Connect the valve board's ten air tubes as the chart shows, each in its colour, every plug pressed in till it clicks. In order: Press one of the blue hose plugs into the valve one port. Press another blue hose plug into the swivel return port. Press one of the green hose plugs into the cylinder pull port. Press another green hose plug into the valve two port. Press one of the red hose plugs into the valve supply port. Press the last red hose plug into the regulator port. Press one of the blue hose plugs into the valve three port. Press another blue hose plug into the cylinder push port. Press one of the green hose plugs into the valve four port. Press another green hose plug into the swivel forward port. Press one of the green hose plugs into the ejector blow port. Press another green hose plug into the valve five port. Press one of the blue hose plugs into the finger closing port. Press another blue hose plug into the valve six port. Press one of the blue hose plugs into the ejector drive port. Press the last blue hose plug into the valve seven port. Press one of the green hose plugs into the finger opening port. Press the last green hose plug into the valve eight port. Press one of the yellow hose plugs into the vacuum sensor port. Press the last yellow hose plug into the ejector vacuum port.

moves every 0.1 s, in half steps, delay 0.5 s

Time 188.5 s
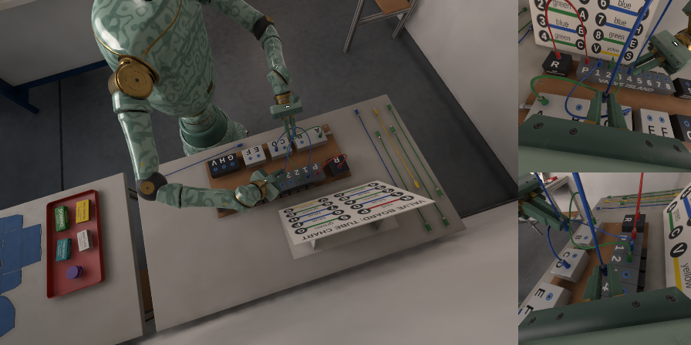C571 R511721323563550559568500427012e406677298 L519711355521560423404500473012e492688468

R509502491 L514518507
R505502496500500500500 L506520504
L501522502
R500502500 L501522502
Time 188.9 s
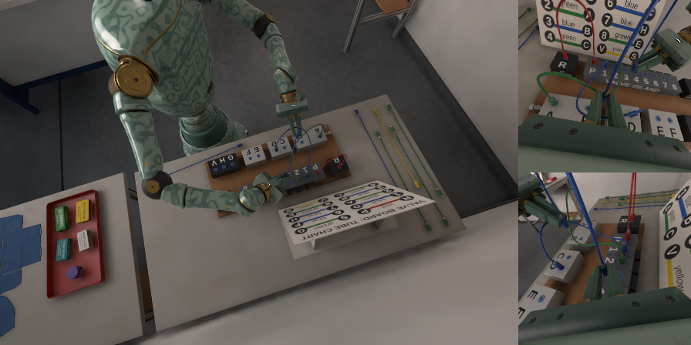C571 R516722319563550559568500427012e412679299 L527713357521560423404500473012e493686469

R501502497 L501522502
L501522502
R500504500 L501522502
R500508500 L501520502
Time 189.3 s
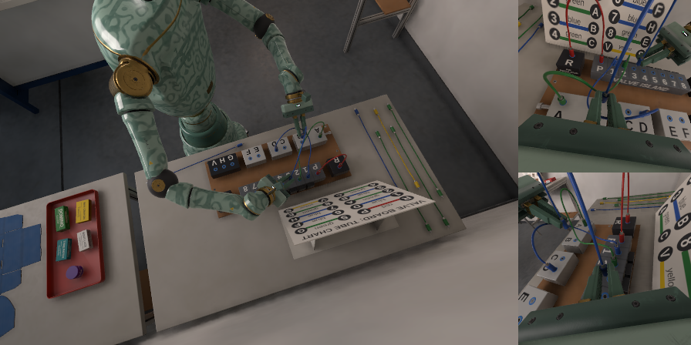C571 R518723317563550559568500427012e414679300 L530717358521560423404500473012e493688469

R500512500 L501520502
R500514500 L500520500
R500516500 L500518500
R500516500 L499518503
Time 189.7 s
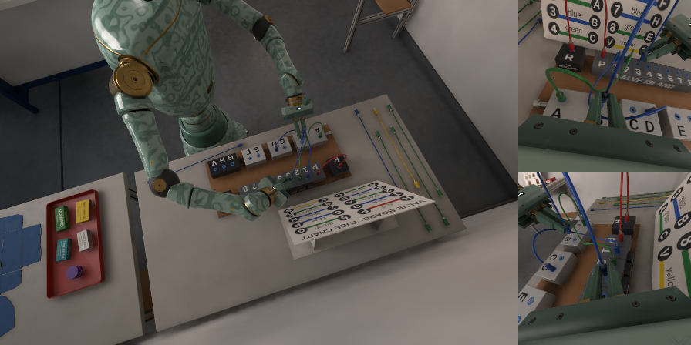C571 R518723317563550559568500427012e415679301 L531722359521560423404500473012e491689468

R500514500 L498520501501500502500
R497516504 L498520501
R499514503
hold
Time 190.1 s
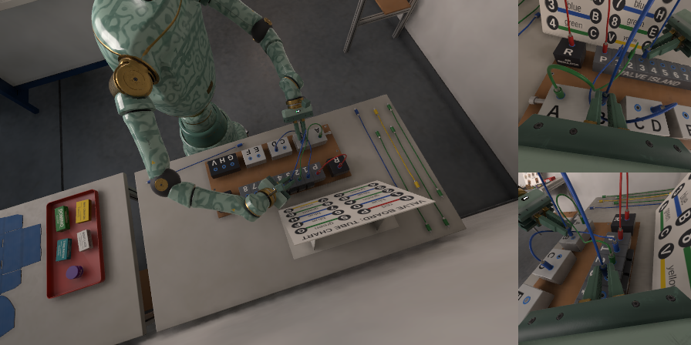C571 R518726317563550559568500427012e416681302 L531726359522560423404500473012e490691468

hold
hold
R500518504 L500520500
R500524504 L498524501
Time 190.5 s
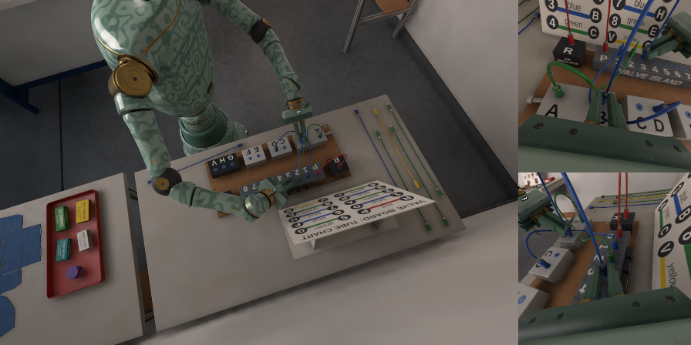C571 R518727317564549559568499427012e416682302 L531727359522559422404501473012e489692468

R500526504 L498524501
R500528504 L500526500
hold
hold
R500512504 L500514500
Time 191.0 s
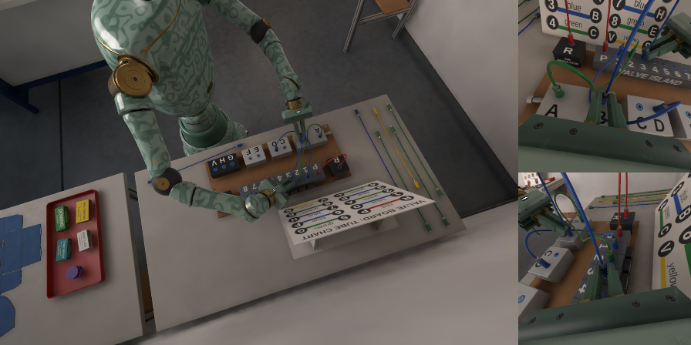C571 R518728316565549559568499427012e416682303 L531727359522558422404501474012e489692468

R500508504 L500510500
R500506504 L498508501
hold
hold
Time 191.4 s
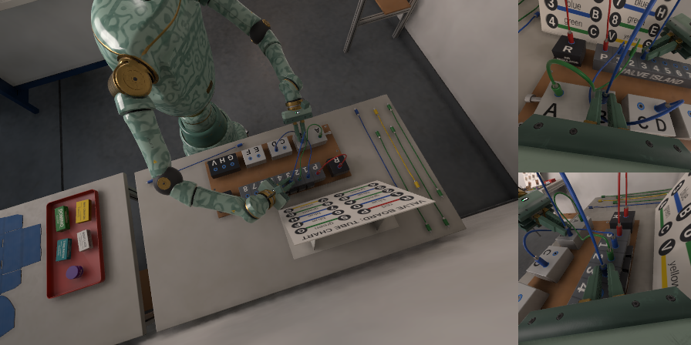C571 R518729316565548559568499427012e416683303 L531728359522558422404501473012e489692468

R500500500500500500500 L500500500500500500500
hold
hold
hold
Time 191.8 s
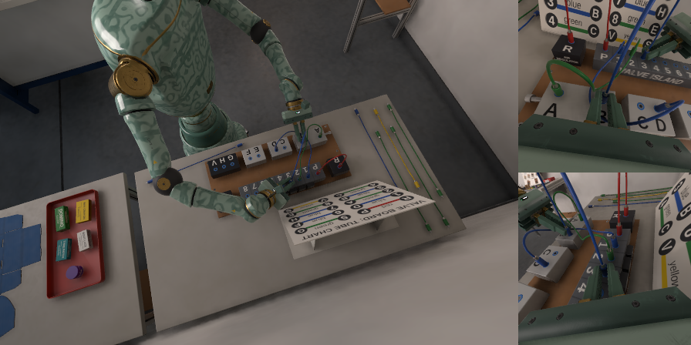C571 R518729316564549559568499427012e416682303 L531728359522559422404500473012e489692468

R500500500500500500512 L500500500500500500512
hold
hold
hold
hold
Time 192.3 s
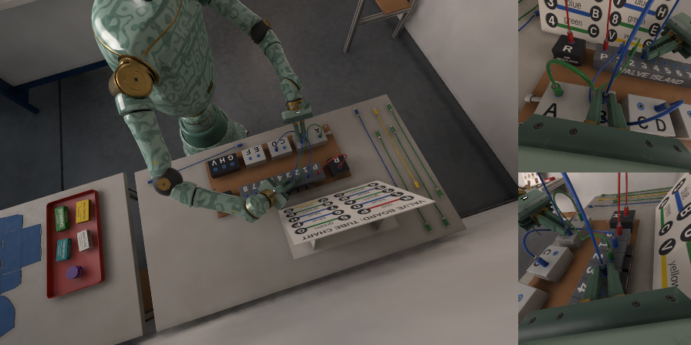C571 R518729316564549559568499427012e416682302 L531728359522559422404500473012e489692468

R499500503 L499502503
R497502504499498503500 L497504504503500501500
R493498499 L497500508
R488490493500500500500 L495488513501498502500
R482480484 L493478523
R477472480 L491468527500500500500
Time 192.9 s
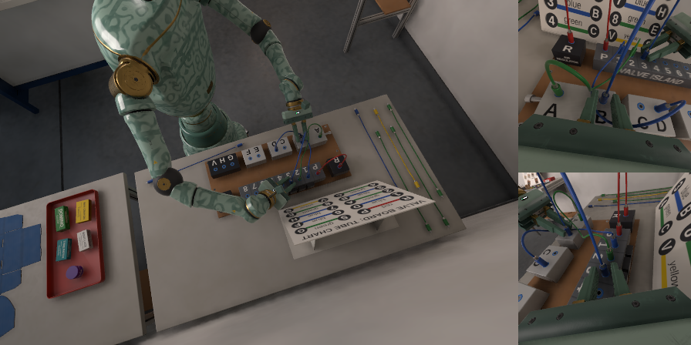C571 R519729316564549559568499427024e416682303 L531728359522559422404500474024e489692468

R478458482 L492456526
R483444484498500501500 L493444523503500501500
R492428488493498499500 L493428519506500504500
R502414495486496498500 L491416518510500506500
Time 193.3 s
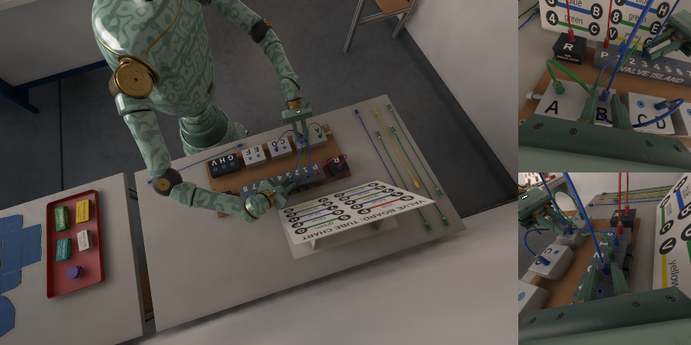C571 R517728315563550559568500427024e414681301 L530727361522560423404500473024e490692471

R513408500472494498500 L485412520518500509500
R521408503461492497500 L479412526526500512500
R527414505454488496500 L474416530533500513500
R529420504450486497500 L470422534536500516500
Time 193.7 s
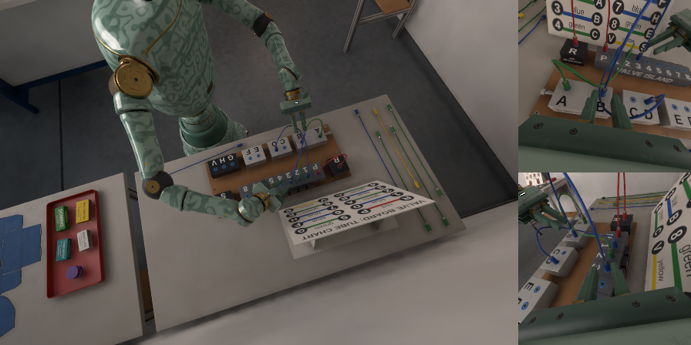C571 R513718312563551558568499427024e409675297 L529717366522561424404500472024e494688477

R530428503447484501500 L467430538540498519500
R530436503444484502500 L468438540542498518500
R530446503444482504500 L466446540542498518500
R529456504445480506500 L467454542541498516500
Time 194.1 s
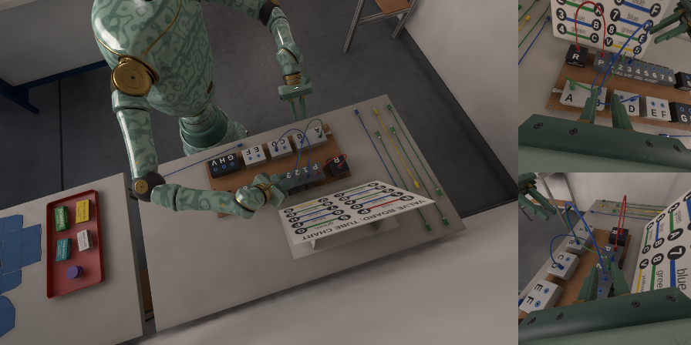C571 R516699312562561549572481433024e411664294 L525699371517573433404497472024e502672477

R529466504447478510500 L467464542541498516500
R529474504449476513500 L466472540541498516500
R528484502450476515500 L466480540541498516500
R526490503450476517500 L467488542543496515500
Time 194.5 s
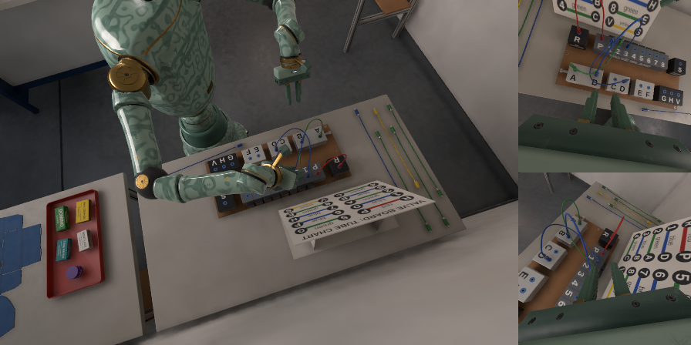C571 R523684312558577528578458454024e421654295 L519685379508590456405494469024e506652472

R526496503452474521500 L465492543542496513500
R527498505451472523500 L465494543542498513500
R527498505453472527500 L465496543542498513500
R527498505454474529500 L465494543544496512500
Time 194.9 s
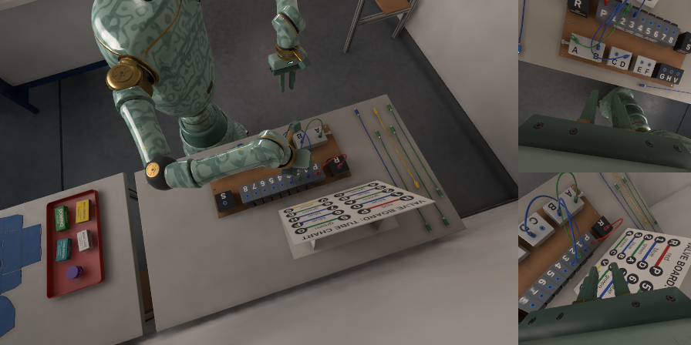C571 R529678313549587505587452486024e434644300 L512679388498599484407492465024e505638467

R524498504460476528500 L466492540541496512500
R521498503466478527500 L471492536536498511500
R515498504475484521500 L479496526528498507500
R511498504483490515500 L485498516518500505500
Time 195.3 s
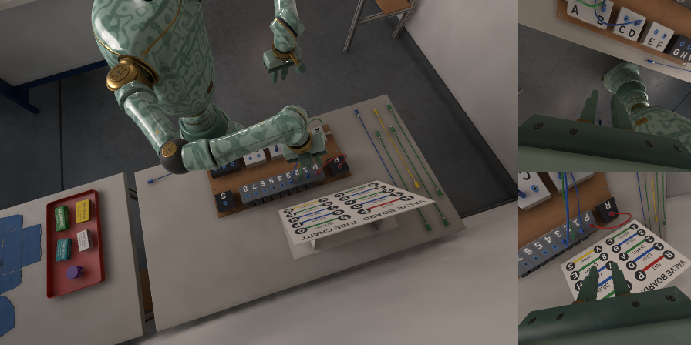C571 R535677314536591481593467518024e446636310 L505678397488598514408494461024e502630460

R505498502490494507500 L491498509510500502500
L495498504
hold
R498500501
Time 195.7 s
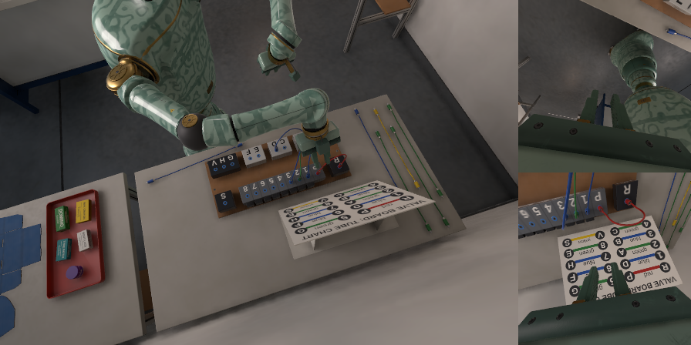C571 R540677314523589461592494540024e457631323 L498677405480590539410498457024e498624454

hold
hold
B501501500
B502501500
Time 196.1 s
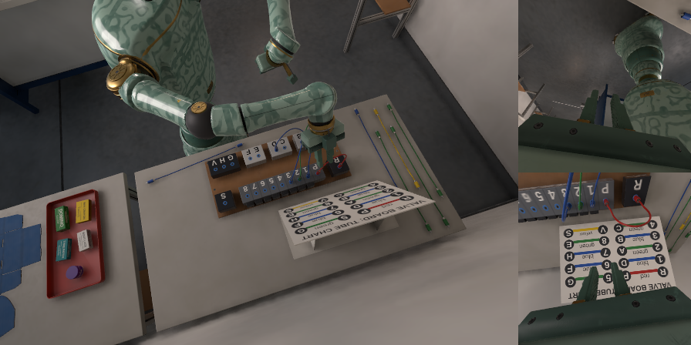C571 R541677314520587456590501543024e459631326 L497676406479587545410500457024e497623453

B504501499
B505502499
B505503499
B506503499
B507503499
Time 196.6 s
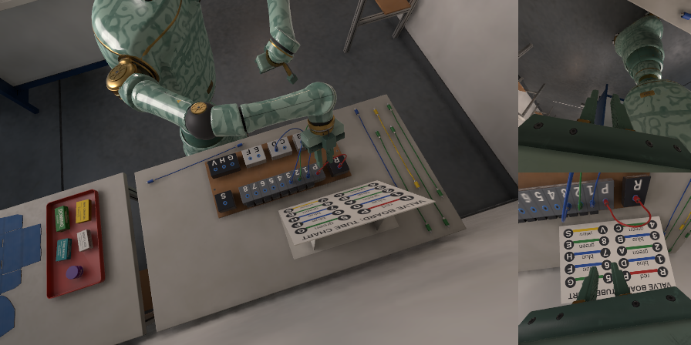C571 R541677314520587456590501543024e459631326 L497676407479587545410500457024e498623453

B509503499
B510504499
B510505499
B511505498
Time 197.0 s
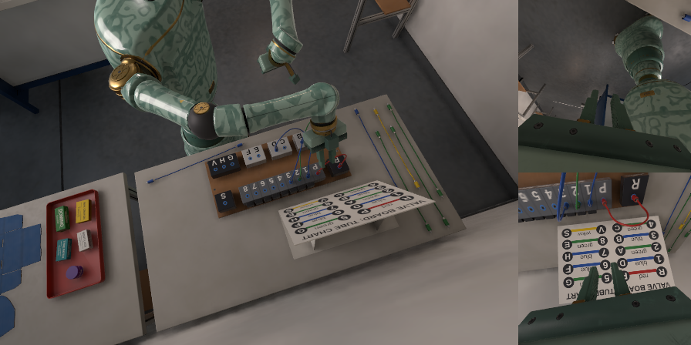C571 R543677314520587456590501543024e461631326 L499676407479587545410500457024e500623453

B512505498
B513506498
B514506498
B515507498
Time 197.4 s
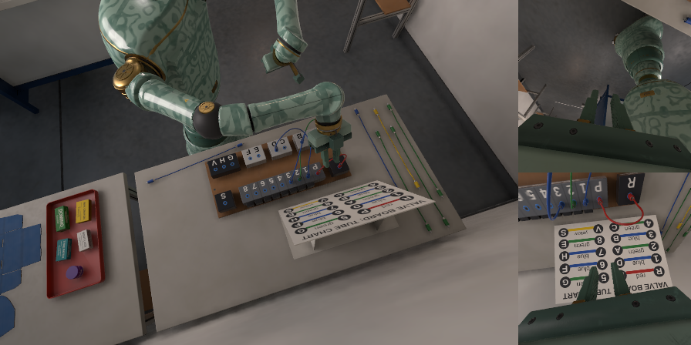C571 R547677314520588456590501543024e465631326 L503676407479587545409500458024e504623454

B516507498
B517507498
B517508498
B518508497
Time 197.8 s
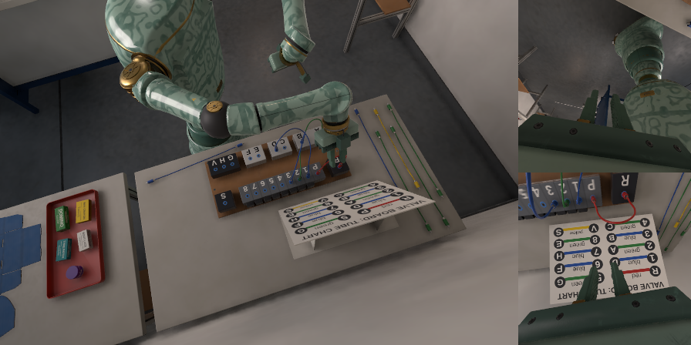C571 R552677314520587456591501542024e470631327 L509676407479587545409500458024e510623454

B519508497
B519509497
B520509497
B521509497
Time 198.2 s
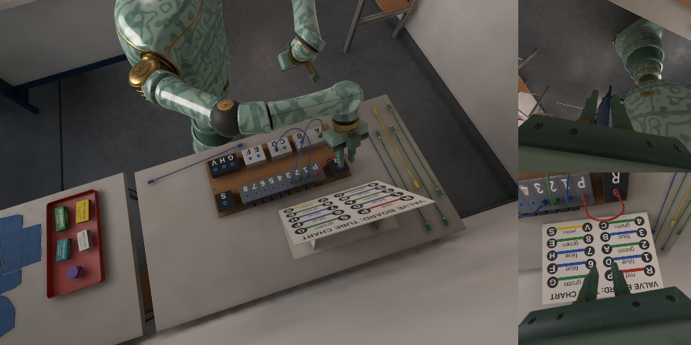C571 R559677314520587456591501542024e477631327 L516676407479587545409500459024e518623454

B521509497
B522510497
B523510497
B522510497
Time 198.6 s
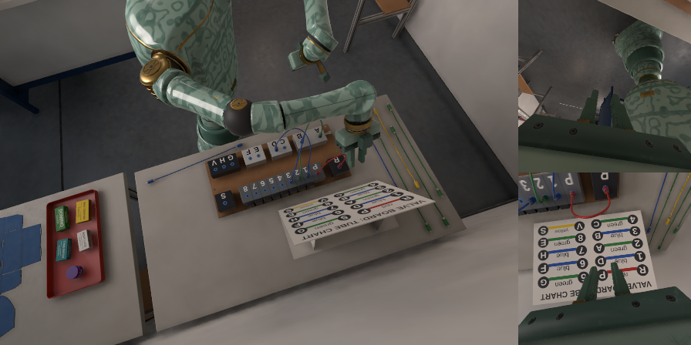C571 R566677314519587456591501541024e485631328 L525676407480587545409500459024e527623454

B523510497
B524510497
B524510497
B524511496
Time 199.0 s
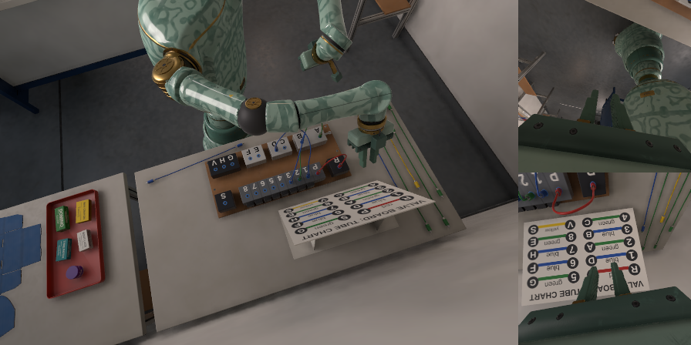C571 R575677314519587455592501540024e495631328 L534676407480587546408500460024e538623454

B525511496
B525511497
B524511497
B525511496
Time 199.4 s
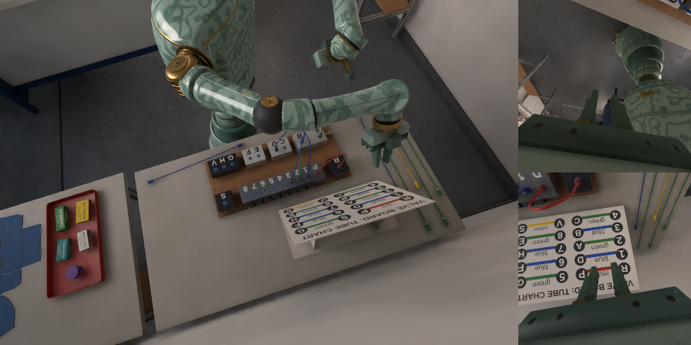C571 R585677313518587455592501539024e504631329 L545676407481587546408500461024e549623454

B525511496
B525511497
B525511497
B526511496
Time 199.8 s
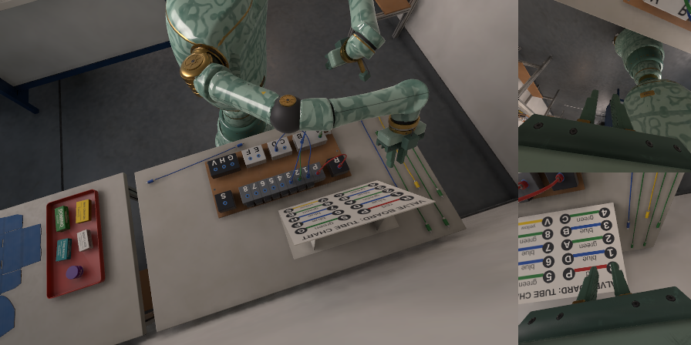C571 R595677313518587455592501538024e515631329 L556676407481587546407500462024e560623454

B525511496
B525511497
B524511497
B525511496
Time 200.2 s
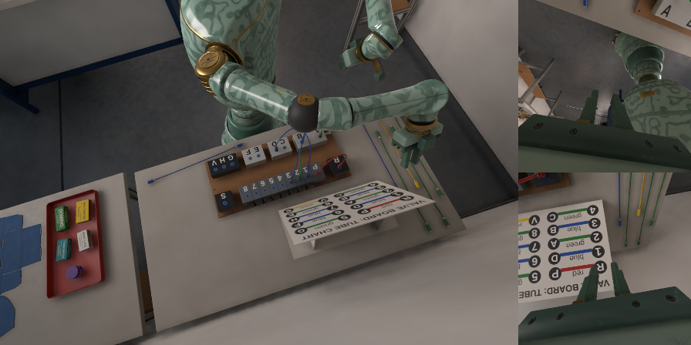C571 R605677312518587455593501537024e525631329 L567676407482587546407500463024e572623454

B524511496
B524511497
B524510497
B523510497
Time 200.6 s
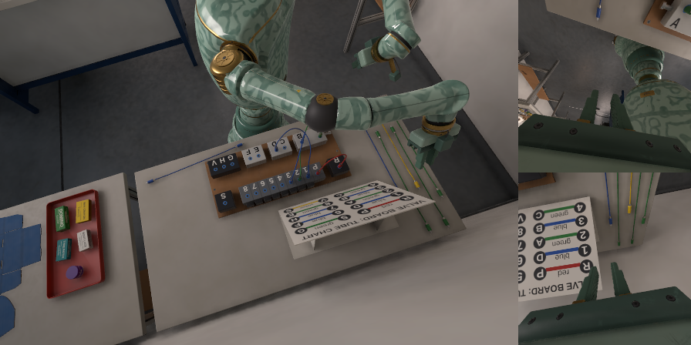C571 R616677312517587455593501536024e536631329 L579676407482587546407500464024e584623453

B523510497
B522510497
B522510497
B521509497
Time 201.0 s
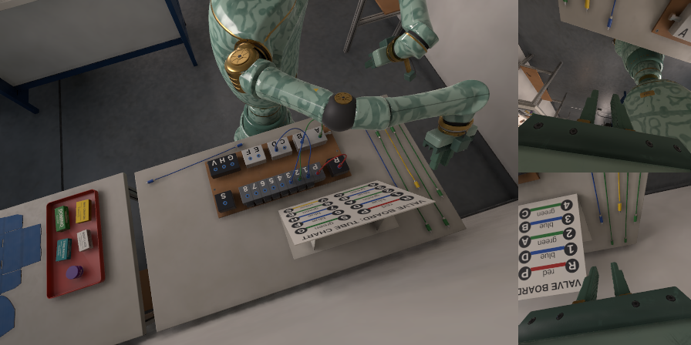C571 R626677311517587454594501535024e546631329 L590676406483587546406500465024e595623453

B521509497
B520509497
B519508497
B518508497
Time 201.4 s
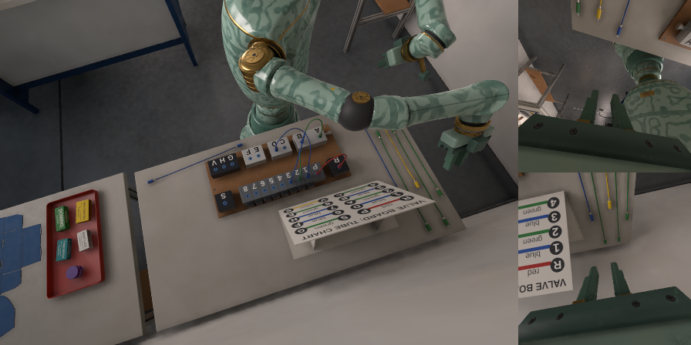C571 R635677310516587454594501534024e555631329 L600676406483587547406500466024e606623452

B518508497
B517508498
B516507498
B516507498
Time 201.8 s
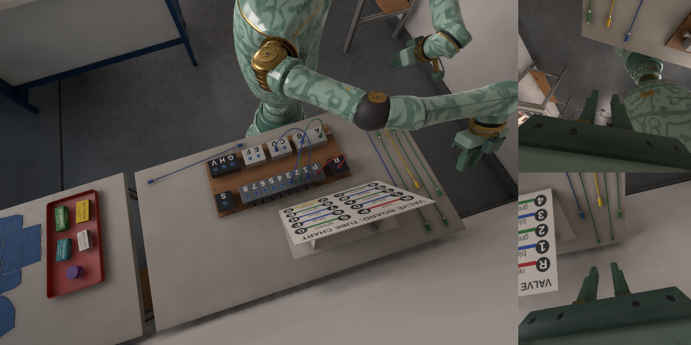C571 R644677309516587454594501534024e564631329 L609676405483587547406500467024e615623452

B515507498
B514506498
B513505498
B512505498
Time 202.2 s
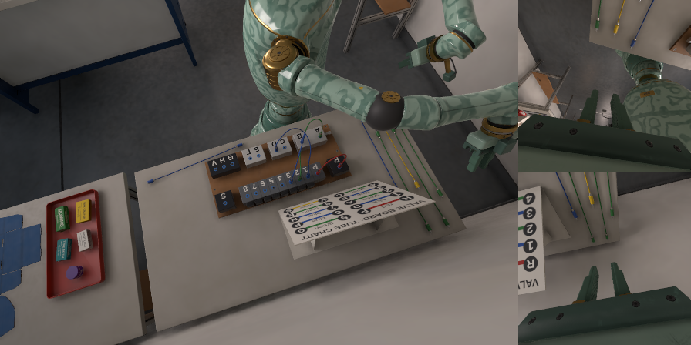C571 R651677308515587454594501533024e571631329 L617676405484587547405500467024e623623451

B511505498
B510505499
B509504499
B509504499
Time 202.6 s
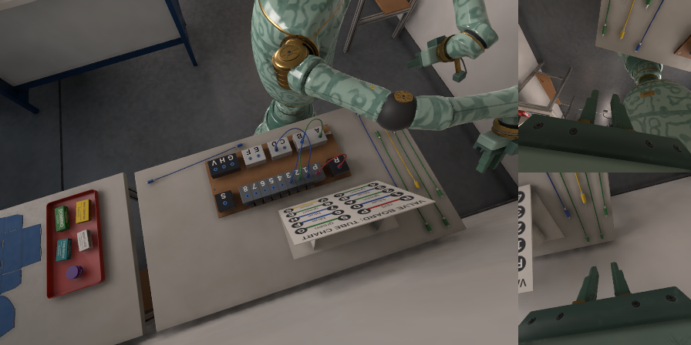C571 R657677308515587454595501532024e577631329 L624676404484587547405500468024e630623451

B507503499
B506503499
B505502499
B504502499
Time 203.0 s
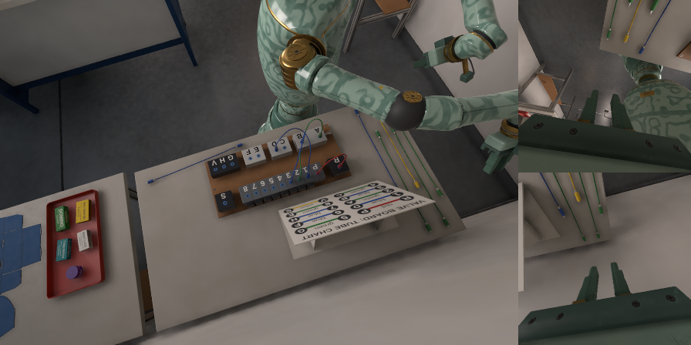C571 R661677307515587454595501532024e581631328 L629676404484587547405500468024e635623450

B503502500
B503501500
hold
hold
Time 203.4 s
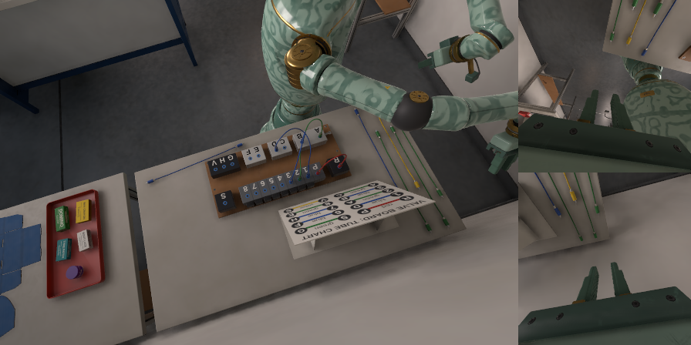C571 R664677307515587454595501532024e584631328 L632676404484587547405500469024e638623450

hold
hold
hold
hold
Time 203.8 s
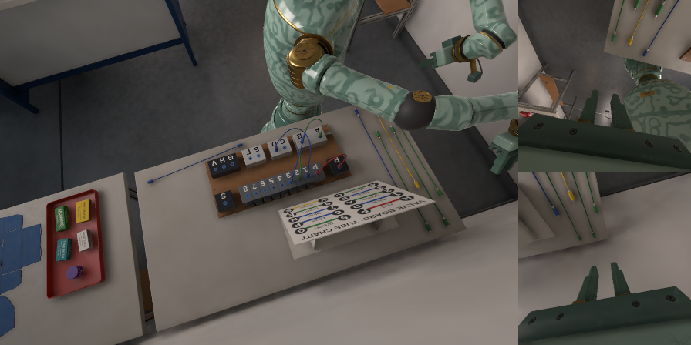C571 R665677307515587454595501531024e585631328 L633676404484587547405500469024e639623450

hold
hold
R498508501 L498510501
R497522499 L498524501
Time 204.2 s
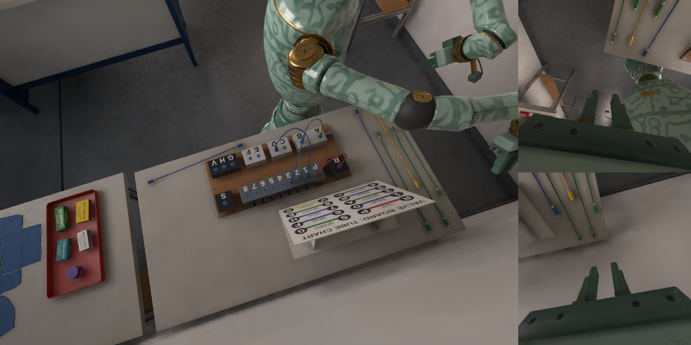C571 R665677307515587454595501531024e585631328 L633676403484587547405500469024e639623450

R495544498 L499544503
R494566496500502500500 L499564503
R494586496 L498586501499502498500
R494598496 L496600502
R493602499 L496604502
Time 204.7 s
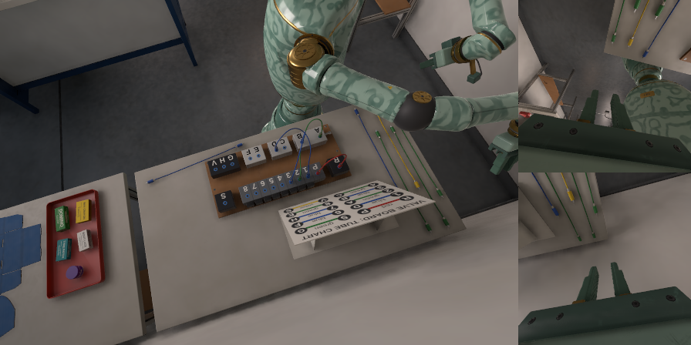C571 R665679306515587454595501532024e585632328 L633679404484587547405500469024e640625450

R493604499 L496606502498500501500
R496602500499502498500 L499604503e499578498
R497598499 L499600503497502499500
R498584501 L498586501
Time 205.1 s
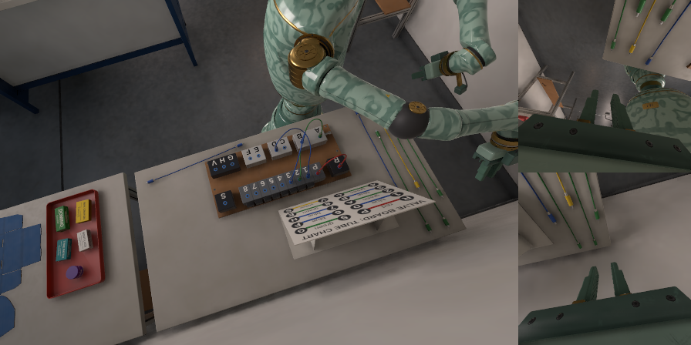C571 R664696306514588454595501531024e584641326 L633696404485587547405501470024e642637449

R496566500 L498568501
R496542502 L498544501
R498522501 L500524500
R500508500 L500510500
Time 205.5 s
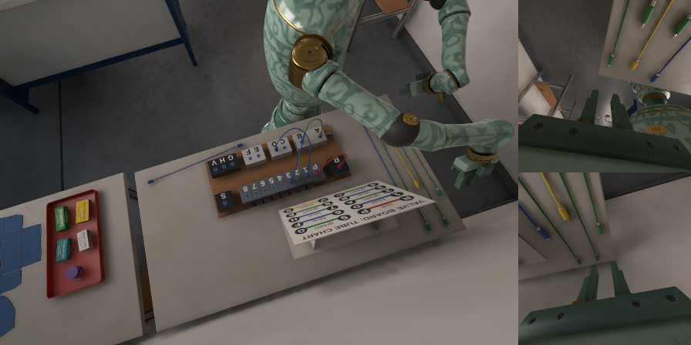C571 R663719305514587454595500530024e585653327 L633718404485587547405500470024e642652448

hold
R498500501
hold
hold
